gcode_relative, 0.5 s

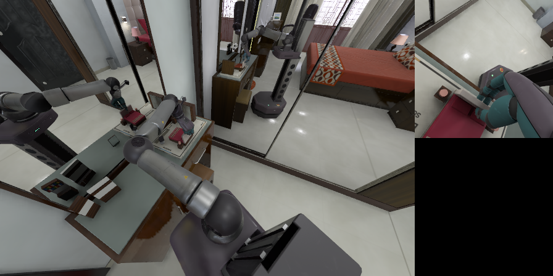R 590 -176 124, 24 10 -97, -85 -47 -25, 8, tips 15 35 124, 23 59 125, 6 59 125, -10 42 56, -22 42 51. Base. Head -38 48. Camera 6 106 775, 53 -41 -75, -61 -79 0

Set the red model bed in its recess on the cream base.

G91 G1 X3.1 Y1.1 Z-4.4 A1.3 B-1.5 C-3.1 S0.0
